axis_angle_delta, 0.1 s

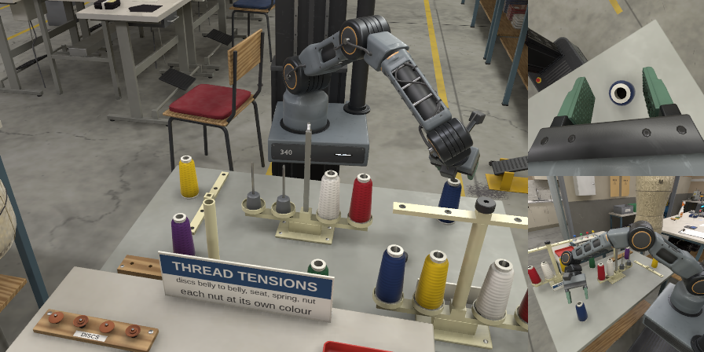R 417 384 935, -62 33 -71, 48 88 0, 62. Camera 1496 58 1566, -84 -11 -53, -12 99 -2

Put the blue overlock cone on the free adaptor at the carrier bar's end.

position: 0.1 -0.1 -0.6; rotation: -0.13 -0.97 -0.18 0.1
